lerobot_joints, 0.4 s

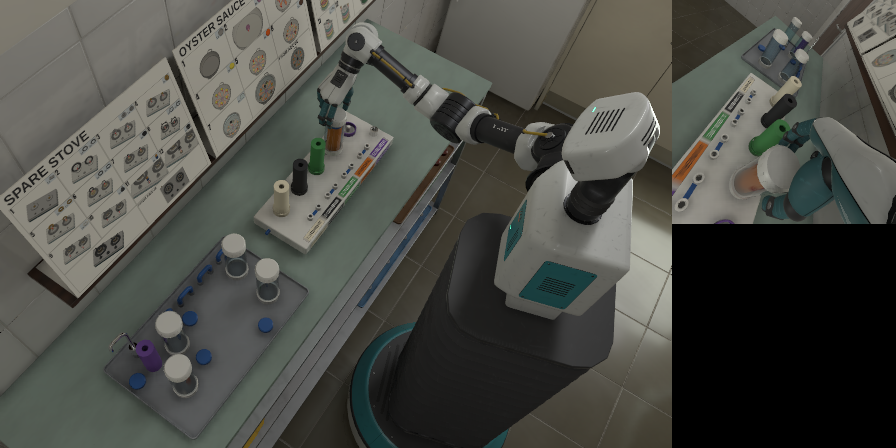R joints 44 34 62 62 -102 -73, 528 -414 189, 0 0 -100, 38 92 0, 63, tips 15 8 125, 24 86 125, 6 86 126, -10 40 66, -22 39 59. Torso joints 452. Base. Camera 316 686 1485, 8 -51 -86, -96 -27 8
{"j1.pos": 44.2, "j2.pos": 33.9, "j3.pos": 61.8, "j4.pos": 62.5, "j5.pos": -101.8, "j6.pos": -73.5, "grip.pos": 66, "thumb_x.pos": 14.8, "thumb_y.pos": 7.5, "thumb_z.pos": 124.6, "index_x.pos": 23.9, "index_y.pos": 85.8, "index_z.pos": 125.5, "middle_x.pos": 6.4, "middle_y.pos": 85.8, "middle_z.pos": 125.5, "ring_x.pos": -9.8, "ring_y.pos": 40.0, "ring_z.pos": 65.7, "little_x.pos": -21.6, "little_y.pos": 39.4, "little_z.pos": 59.3, "t1.pos": 451.5, "forward.pos": 0.0, "left.pos": 0.0, "turn_left.pos": 0.0}

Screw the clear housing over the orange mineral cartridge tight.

{"j1.pos": 50.2, "j2.pos": 31.8, "j3.pos": 52.6, "j4.pos": 59.2, "j5.pos": -107.0, "j6.pos": -85.2, "grip.pos": 66, "thumb_x.pos": 14.9, "thumb_y.pos": 7.7, "thumb_z.pos": 124.6, "index_x.pos": 23.9, "index_y.pos": 85.2, "index_z.pos": 125.5, "middle_x.pos": 6.4, "middle_y.pos": 86.0, "middle_z.pos": 125.5, "ring_x.pos": -9.8, "ring_y.pos": 40.0, "ring_z.pos": 65.3, "little_x.pos": -21.4, "little_y.pos": 39.3, "little_z.pos": 58.7, "t1.pos": 451.5, "forward.pos": 0.0, "left.pos": -0.1, "turn_left.pos": 0.0}
